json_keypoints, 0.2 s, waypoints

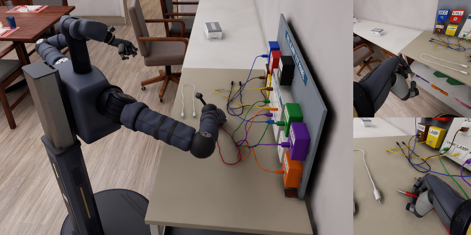R 546 -240 3, 6 50 -86, 99 -11 0, 4, tips 18 32 105, 19 59 107, 6 43 74, -10 40 65, -22 39 59. L 437 251 225, 4 -50 -87, -100 -7 0, 13, tips 17 -27 107, 17 -67 107, 6 -43 74, -10 -40 66, -21 -39 59. Base. Camera -424 -1126 941, 53 63 -57, 75 -66 -4
{"right": {"points": [538.6, -300.2, 106.3, 533.9, -239.0, 2.5, 557.8, -241.7, 2.6], "thumb": [17.9, 32.3, 105.2], "index": [18.6, 59.3, 106.8], "middle": [6.4, 43.5, 73.6], "ring": [-10.0, 40.3, 65.4], "little": [-21.5, 38.9, 59.0]}, "left": {"points": [432.0, 310.4, 328.7, 420.0, 249.3, 224.7, 453.2, 251.8, 224.8], "thumb": [17.0, -26.8, 106.6], "index": [17.4, -67.2, 107.4], "middle": [5.7, -43.0, 73.7], "ring": [-9.6, -39.9, 65.6], "little": [-20.9, -38.8, 59.4]}, "base": [0.0, 0.0, 0.000]}

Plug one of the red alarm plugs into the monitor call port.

{"right": {"points": [518.8, -298.5, 103.1, 514.3, -237.2, -0.6, 537.6, -240.0, -0.6], "thumb": [17.9, 33.7, 106.6], "index": [17.6, 61.1, 107.6], "middle": [6.4, 43.4, 74.7], "ring": [-9.9, 40.3, 65.7], "little": [-21.4, 38.9, 59.7]}, "left": {"points": [432.3, 310.1, 328.5, 420.8, 249.1, 224.5, 452.9, 251.5, 224.5], "thumb": [16.8, -26.7, 106.6], "index": [17.4, -67.3, 107.5], "middle": [6.6, -42.4, 73.1], "little": [-21.3, -38.1, 58.7]}}
